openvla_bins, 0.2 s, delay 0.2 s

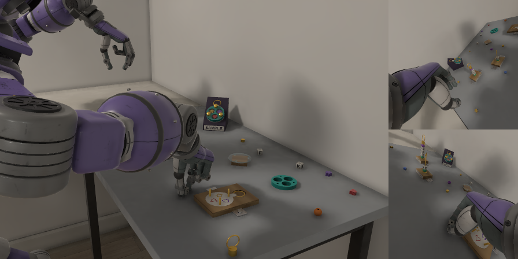R -18 126 830, -15 89 43, 57 -27 77, 5, tips 15 31 125, 16 58 126, 6 43 74, -10 40 66. L -240 -201 1187, 0 94 34, -100 3 -9, 31, tips 15 -24 124, 24 -70 125, 7 -70 126, -10 -40 66. Base. Camera 1214, 0 -94 -34

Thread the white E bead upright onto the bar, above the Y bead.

128 119 125 128 128 128 0 129 136 125 130 119 125 128 128 126 128 128 126 128 128 128 128 128 128 82 128 128 128 128 128 128 128 128 128 128 128 128 128 128 128
